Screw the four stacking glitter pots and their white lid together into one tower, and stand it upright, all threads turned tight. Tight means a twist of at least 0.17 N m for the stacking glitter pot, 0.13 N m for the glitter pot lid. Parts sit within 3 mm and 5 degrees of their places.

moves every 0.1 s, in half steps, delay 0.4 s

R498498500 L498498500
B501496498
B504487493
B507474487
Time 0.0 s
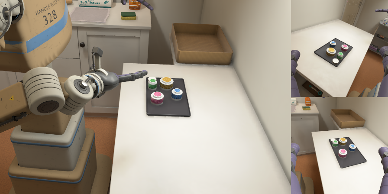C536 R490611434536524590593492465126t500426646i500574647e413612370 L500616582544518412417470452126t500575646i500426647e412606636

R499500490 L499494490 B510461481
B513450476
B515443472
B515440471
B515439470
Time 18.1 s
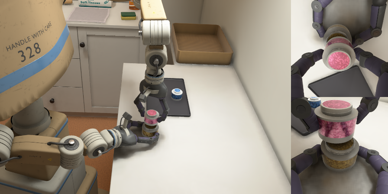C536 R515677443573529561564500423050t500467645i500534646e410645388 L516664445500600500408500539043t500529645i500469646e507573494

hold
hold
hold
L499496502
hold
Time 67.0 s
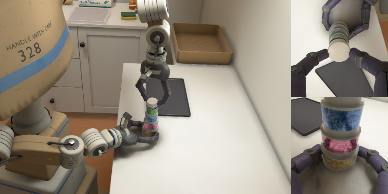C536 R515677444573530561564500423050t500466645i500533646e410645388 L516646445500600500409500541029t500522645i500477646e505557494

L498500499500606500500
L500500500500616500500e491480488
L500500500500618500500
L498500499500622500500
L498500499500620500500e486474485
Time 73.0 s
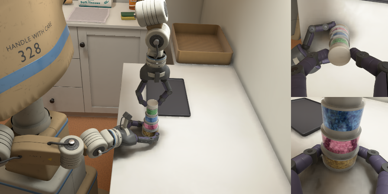C536 R515677444573529561564500423050t500466645i500533646e410645388 L516648445500600500600500505029t500523645i500477646e504554492

L497496501500618500500
L497494501500616500500e494492494
L496496501500614500500e500500500
L497496501500618500500e501502498
L497496501500616500500e501502498
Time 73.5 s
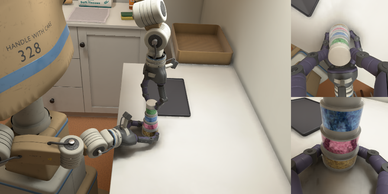C536 R515677444573529561564500423050t500466645i500533646e410645388 L516648445500600500552500415029t500523645i500477646e501549490

L497496501500618500500e499500497
L497496501500614500500e497496497
L497496501502600501500
L497496501500584500500
L497494501500560500500
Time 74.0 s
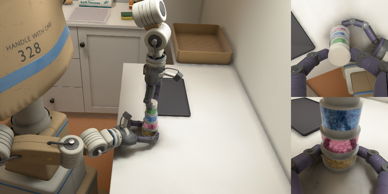C536 R515677444573529561564499423050t500466645i500533646e410645388 L516648444500600500451500413029t500523645i500477646e500547489

L497494501501536498500
L497496501501518498500
L497496501
L497496501500502500500
hold
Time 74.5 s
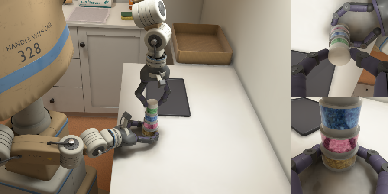C536 R515677444574529561564499423050t500466646i500533645e410645388 L516648445500600500403500477029t500523645i500477646e499545488

Lt500476490i500536483
Lt500492497i500513496
L498494499t500501500i500499500
L497486501t500503500i500497500
Rt500527492i500462485 L497474501t500504500i500496500
Rt500509498i500486497 L497454503t500512500i500488499
Rt500499500i500501500 L492438504t500508501i500493500
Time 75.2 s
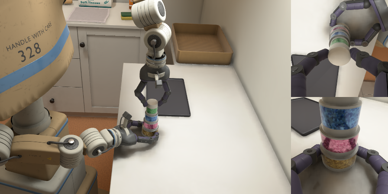C536 R515677444574530561564499423050t500466646i500532645e410645388 L516648445500600500401500485030t500523645i500477646e498545487

Rt500497500i500502500 L481438512t500516501i500484500
R496496499t500495500i500504500 L469448523t500519500i500480500
R489494494t500486500i500514500 L462464531
R479490486t500488500i500514500 L462480531
R464480470t500493500i500510500 L471490524t500503500
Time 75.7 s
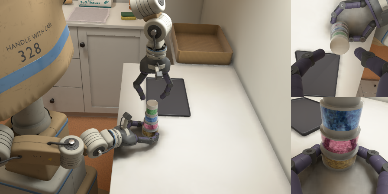C536 R515677443573530561564500423053t500464646i500534646e410645388 L516640445500600500401500486051t500534646i500467646e496539490

R448470456t500497500i500505500 L480494514
R441464452t500490500i500510500 L489496507
R444462455t500491500
R451462459i500507500
R459466466
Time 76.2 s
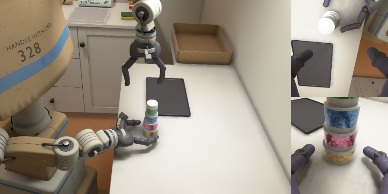C536 R511675440573530561564500423080t500451646i500548646e405646386 L508632452501600500401501486088t500553646i500448646e494531498

R471474475
R481482487
R491490495
hold
hold
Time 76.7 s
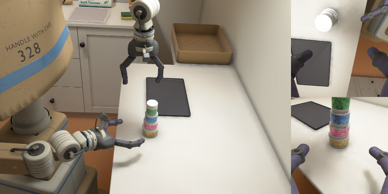C536 R497666428573530561564500423098t500442646i500557646e391646379 L507632453500600500401500486089t500553646i500447646e494531499

hold
hold
hold
hold
hold
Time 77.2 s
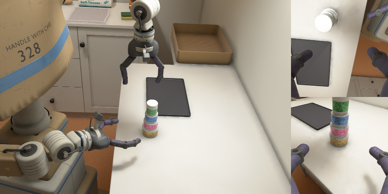C536 R495664427573530561564500423099t500442646i500557646e388646377 L507632453500600500401500486089t500553646i500447646e494531499

hold
hold
hold
hold
hold
